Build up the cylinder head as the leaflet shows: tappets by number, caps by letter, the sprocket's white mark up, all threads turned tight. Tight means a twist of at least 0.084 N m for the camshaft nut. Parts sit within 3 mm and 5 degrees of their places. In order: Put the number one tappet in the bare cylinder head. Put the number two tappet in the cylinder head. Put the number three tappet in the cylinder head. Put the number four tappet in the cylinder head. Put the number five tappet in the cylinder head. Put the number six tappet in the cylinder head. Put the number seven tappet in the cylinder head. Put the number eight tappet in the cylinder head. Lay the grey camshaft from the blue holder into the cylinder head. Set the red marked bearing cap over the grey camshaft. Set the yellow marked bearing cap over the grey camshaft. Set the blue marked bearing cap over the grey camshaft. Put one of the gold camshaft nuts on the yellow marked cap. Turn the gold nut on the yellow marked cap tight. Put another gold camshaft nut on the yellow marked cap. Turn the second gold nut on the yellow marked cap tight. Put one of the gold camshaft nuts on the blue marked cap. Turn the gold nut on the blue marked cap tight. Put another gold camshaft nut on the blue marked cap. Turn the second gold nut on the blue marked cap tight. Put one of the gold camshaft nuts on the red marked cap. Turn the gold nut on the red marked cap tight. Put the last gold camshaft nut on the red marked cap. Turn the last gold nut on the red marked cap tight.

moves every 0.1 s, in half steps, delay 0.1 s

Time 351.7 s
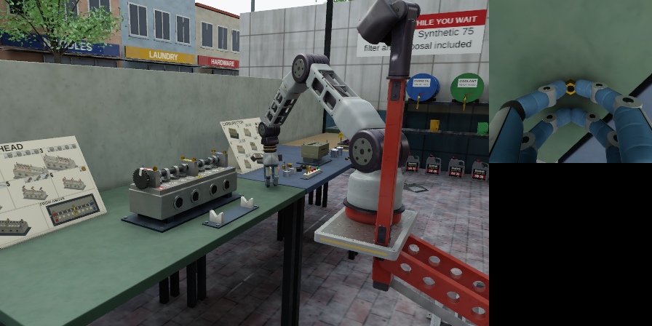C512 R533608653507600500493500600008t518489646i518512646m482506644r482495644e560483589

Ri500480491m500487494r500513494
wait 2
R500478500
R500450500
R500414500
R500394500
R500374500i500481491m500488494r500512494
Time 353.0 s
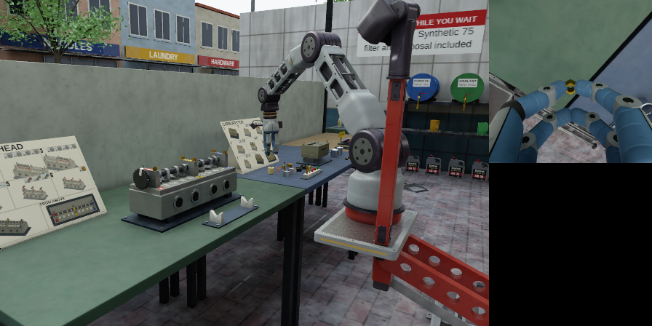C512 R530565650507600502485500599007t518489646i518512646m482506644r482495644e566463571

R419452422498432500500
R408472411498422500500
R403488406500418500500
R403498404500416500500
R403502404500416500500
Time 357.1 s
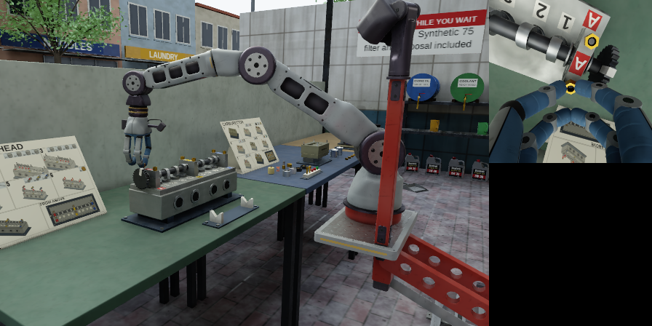C512 R414561540493600503466500406007t518489646i518512646m482506644r482495644e511484524

R509504513500616498500
R511502511500616500500
R515502506500616500500
R517502504502616500500
R516502500502616500500
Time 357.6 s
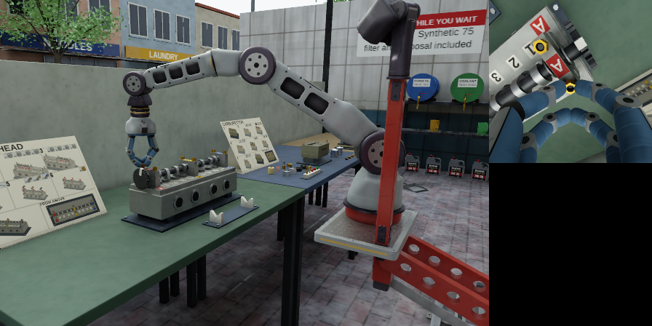C512 R417561543499600506403501478007t518489646i518512646m482506644r482495644e511485525

R516502498502616500500
R513502495500616500500
R513502493500616500500
R511502489500616500500
R509502487500616500500
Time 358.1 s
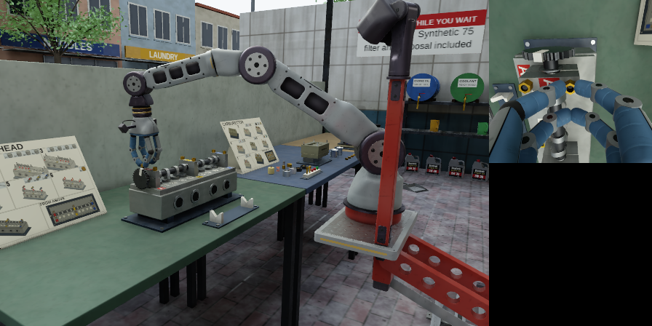C512 R421561542505600504428501570007t518489646i518512646m482506644r482495644e511485525

R504502485500616500500
R502502486500610500500
R501502490502572498500
R500502496500530500500
R498502500500506500500
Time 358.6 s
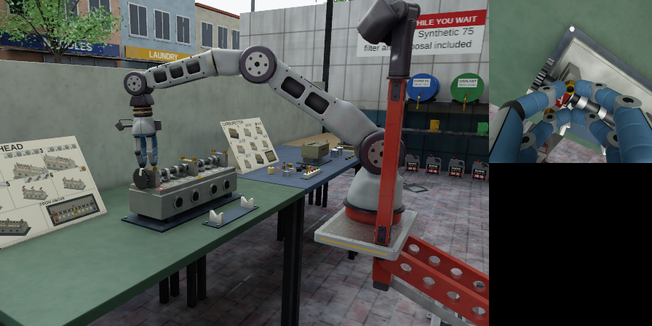C512 R422561539507600499502500600007t518489646i518512646m482506644r482495644e511485525

hold
hold
R499502506500452500500t500507497i500490496m500493497r500507497
R497502512502406500500t500499500i500499500m500499500r500501500
R494502515502382500500i500501500m500501500r500499500
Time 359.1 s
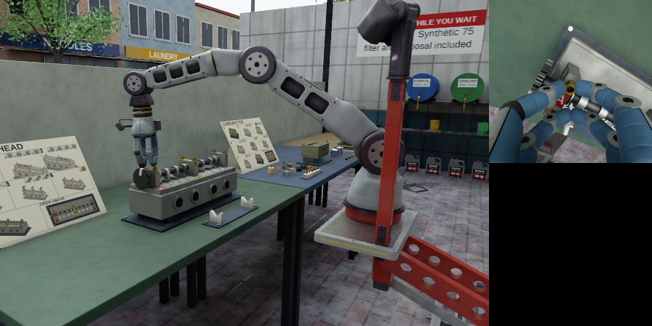C512 R422561540507600501484501599008t518488646i518512646m482506644r482495644e511485524

R492500515500380500500
R489500513500378500500t500499500i500501500m500501500r500499500
R487498511500380500500
R485500506500380500500t500497500i500503500m500503500r500497500
R482500504500380500500t500497499i500503499
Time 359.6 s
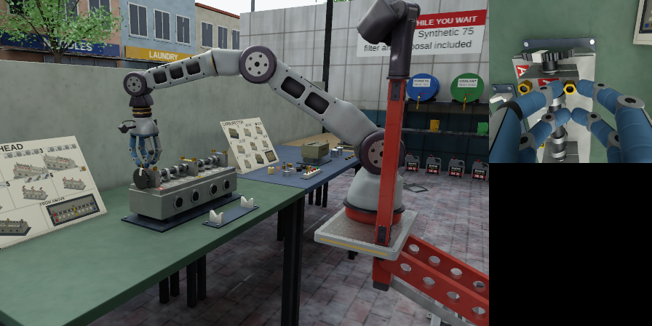C512 R420561543502600507407500537013t518485647i518514646m482508644r482493645e511485524

R484500500500380500500i500502500m500504500r500496500
R484500498500380500500t500499500m500505501r500494501
R485500494500380500500m500505502r500494502
R487498489500382500500m500505502r500495502
R489498487498382500500r500496501
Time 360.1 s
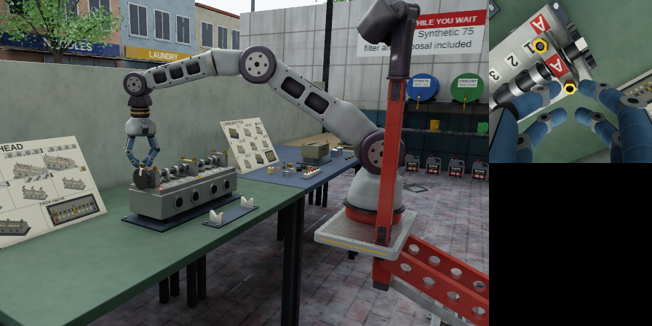C512 R416561542496600506421500439019t518482647i518517646m482514646r482486646e511484524

R491500487500380500500i500501500
R495500487500380500500
R496500482500388500500t500502500i500499500m500499500r500501500
R499500488500426500500t500505500i500496500m500496500r500504500
R500500496500468500500
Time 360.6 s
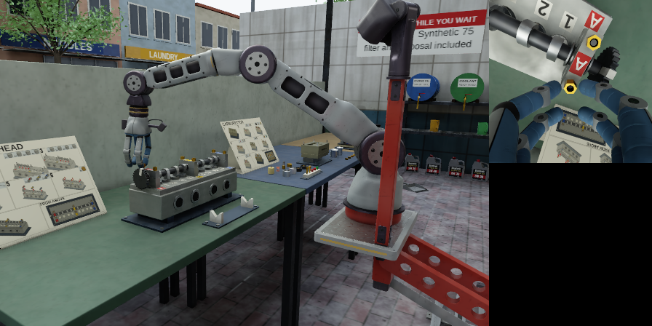C512 R414561538493600500507500400018t518483647i518517646m482516646r482483646e511485524

Rt500505500i500496500m500495500r500504500
Rt501500500i500496500m500496500r500504500
Rt500502499i500496499m500497499r500503499
Rt500506497i500492496m500494497r500507497
Rt500508497i500490496m500493497r500507497
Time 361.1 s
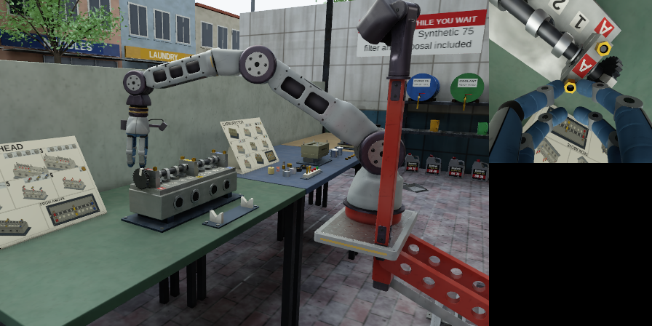C512 R414561538493600499513500401011t518486647i518514647m482510646r482489646e511484524

R500500500500508500500t500508497i500490496m500493497r500507497
R501500506500546500500
R501500512500588500500
R504500516500614500500
R508500515500618500500
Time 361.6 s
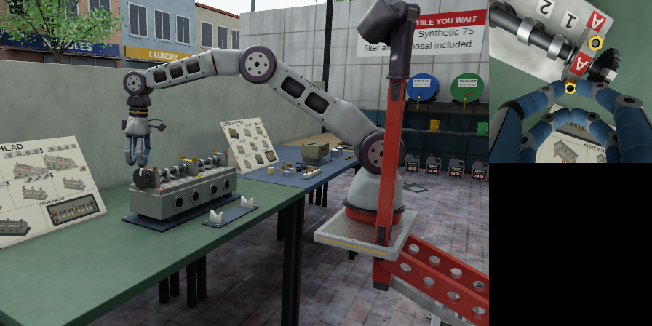C512 R414561540493600502475500403009t518488646i518513646m482506644r482493644e511484524

R511500513500620500500
R513500511500620500500
R515500508500620498500
R515500504500620498500
R516500500500620500500
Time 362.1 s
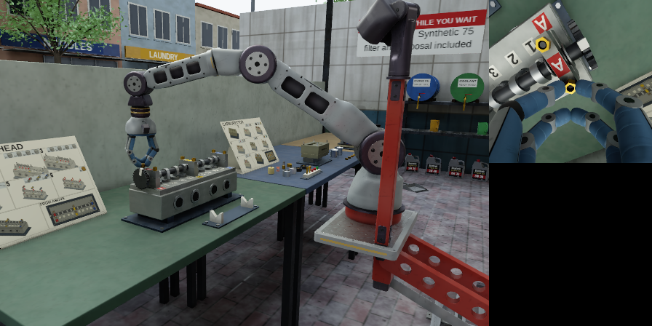C512 R417561543498600506404500472009t518488646i518513646m482506644r482493644e511485525

R516500498502620500500
R515500494502620500500
R513500491500620500500
R513500489500620500500
R509500487500620500500
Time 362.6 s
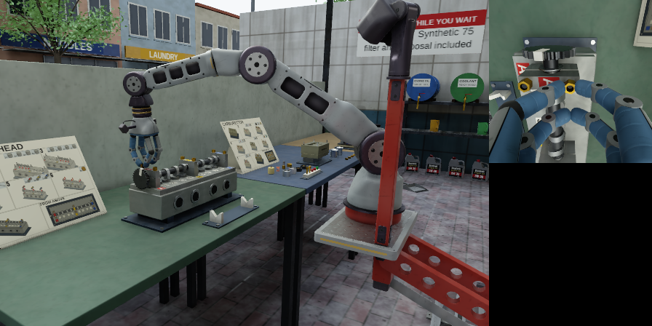C512 R421561542505600505427500568009t518488646i518513646m482506644r482493644e511485524

R506500485502620500500
R504500483502612500500
R501500490500574500500
R500500496
hold
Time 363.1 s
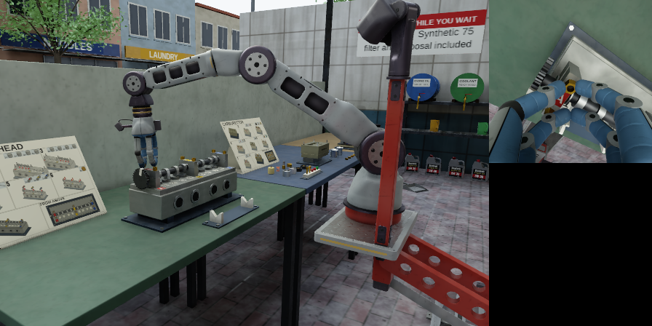C512 R423561539507600500502500600009t518488646i518513646m482506644r482493644e511485524

hold
R499500506500452500500t500503498i500495498m500498499r500502499
R495500513500404500500t500499500i500499500m500499500r500501500
R494500517500378500500i500501500m500501500r500499500
R492500515498376500500m500501500r500499500
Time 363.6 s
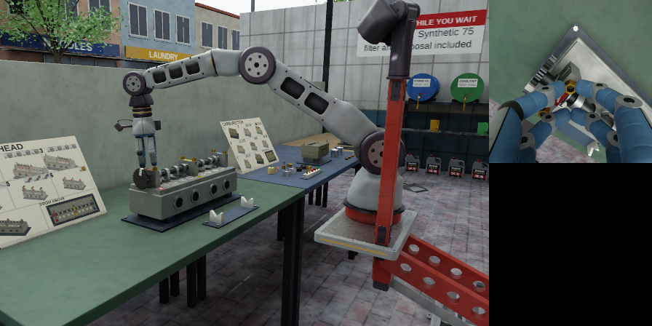C512 R422561540507600503462500592011t518487646i518513646m482507644r482493644e511485524

R489500513498376500500t500499500i500501500m500501500r500499500
R485502510500374500500i500501500m500502500r500498500
R483500506500374502500t500497500i500503500m500503500r500497500
R482500502500374500500i500502500m500503500r500497500
R484500500500376500500m500505501r500496501
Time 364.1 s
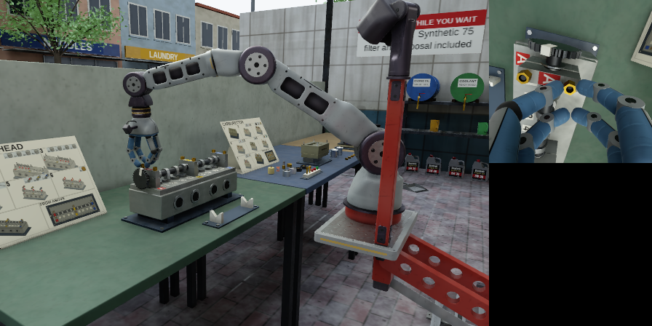C512 R418561543500600507401500510016t518484647i518516646m482509644r482490644e511485524

R483502496500376500500m500506502r500495502
R485500492498374500500m500506502r500495502
R487500489498374500500i500501500r500496501
R491500487500374500500
R492498485500376500500m500502500r500498500
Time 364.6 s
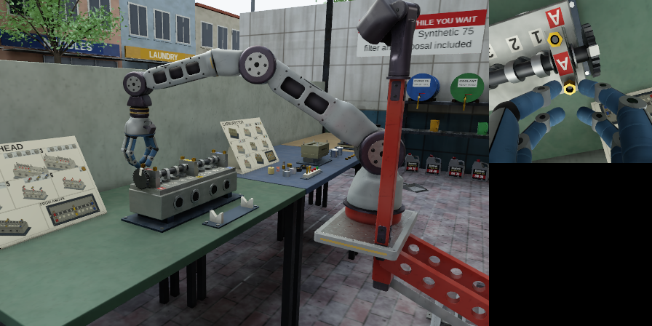C512 R415562541494600504444500417018t518483647i518517647m482516646r482484646e511484524

R496500482500374500500
R498500484500382500500t500502500i500498500m500498500r500501500
R501500488500422500500t500505500i500495500m500496500r500504500
Rt500505500
Rt500505500i500495500m500495500r500504500
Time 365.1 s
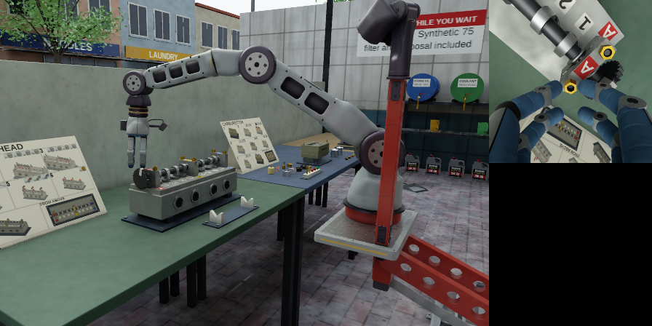C512 R414561538493600498528500404013t518486647i518515647m482515646r482485646e511485524

Rt500501500i500496500m500496500r500504500
Rt500503498i500496498m500497499r500503499
Rt500507497i500491496m500493497r500507497
Ri500490495m500493496r500507496
R500500502500508500500t500508497i500490496m500494497
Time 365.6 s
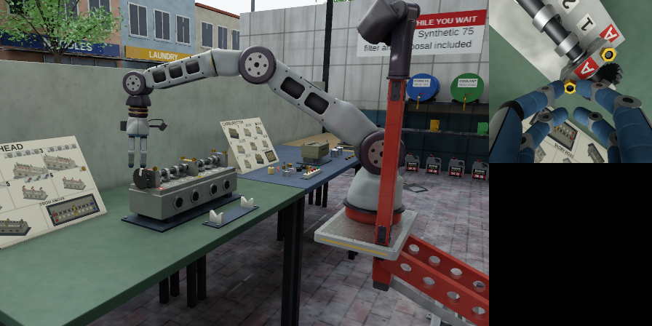C512 R414562538493600498528500404009t518488646i518513646m482508645r482492645e511485524

R501500508500546500500r500504499
R500500514500592500500
R502500516500618500500
R506500515500624500500
R510500515500626500500
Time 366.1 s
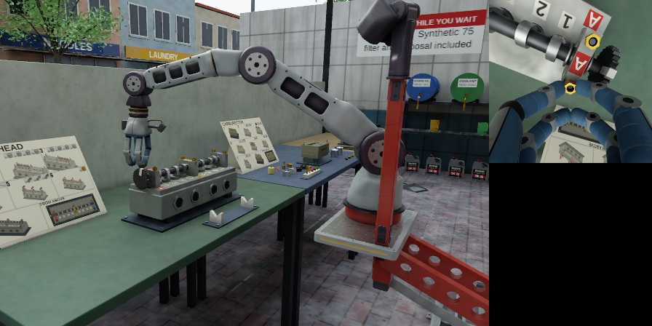C512 R414562540493600502467500406009t518488646i518512646m482507644r482493644e511485524

R511500513500626500500
R515500510502626500500
R517500506502626500500
R516500502500626500500
R518500498500624500500
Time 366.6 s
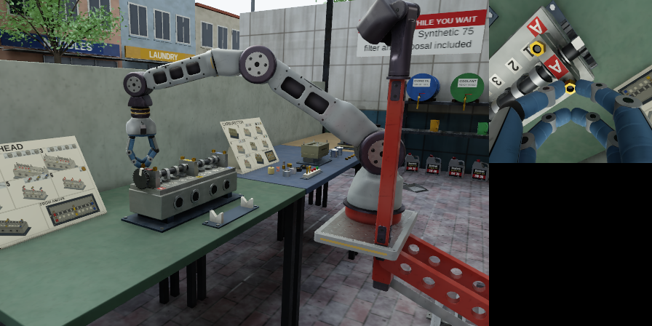C512 R418562543499600507401500485008t518488646i518512646m482507644r482494644e511484524

R515500494500624500500
R515500492500626500500
R513500489500626500500
R510500485500626500500
R506500483500626500500
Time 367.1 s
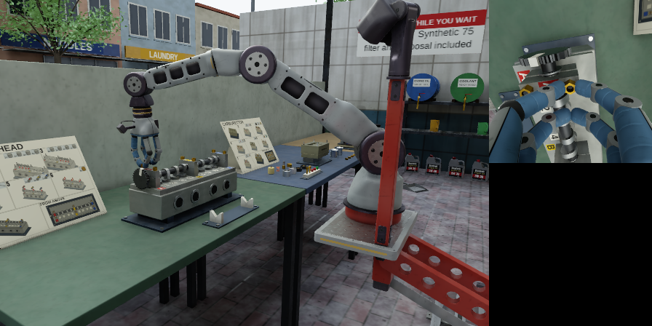C512 R422562541506600504440500580008t518488646i518512646m482507644r482494644e511485524

R504500483500618500500
R501500490500576500500
R500500496500532500500
hold
hold
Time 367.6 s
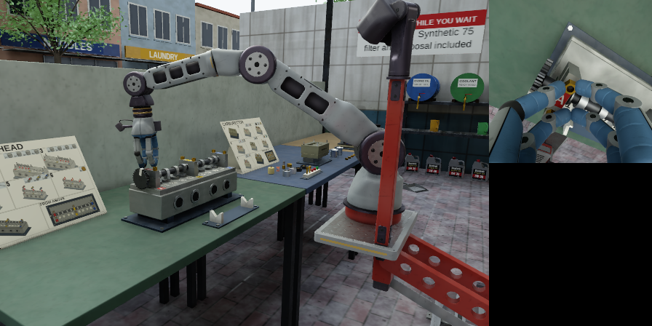C512 R423562539507600500502500600008t518488646i518513646m482507644r482494644e511485524

R499500506500454500500t501505498i500492497m500498499r500502499
R497500512500408500500t500502499i500497499m500499500r500501500
R494500515500382500500t500499500i500501500m500501500r500499500
R490500515500380500500
R487500513500378500500t500499500i500501500m500501500r500499500
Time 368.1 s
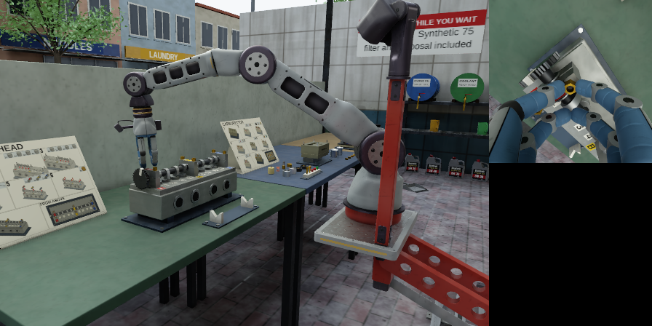C512 R422562541506600504445500584011t518487647i518514647m482508644r482493644e511485524

R487500509500378500500t500499500m500501500r500499500
R485500506498380500500t500498500i500503500m500503500r500497500
R484500504498380500500t500497499m500503500r500496500
R482500502500380500500m500504501r500495501
R484500498500380500500t500499500i500501500m500505502r500494502
